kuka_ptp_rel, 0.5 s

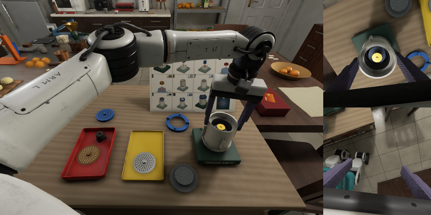R joints 7 137 24 105 -35 101 -152, 300 -322 404, 0 0 -100, 0 -100 0, 128. L joints 98 5 -95 60 -81 90 -112, 545 12 141, 0 0 -100, -22 98 0, 93. Torso joints 371. Base. Head 27 41. Camera 144 38 509, 67 34 -65, 45 -89 0

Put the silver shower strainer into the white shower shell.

R: PTP_REL {A1 0.16, A2 -0.07, A3 -0.03, A4 0.12, A5 0.00, A6 0.02, A7 0.06}
L: PTP_REL {A1 0.16, A2 0.02, A3 0.09, A4 0.08, A5 0.06, A6 0.14, A7 0.06}
L: GRIP(107.2)
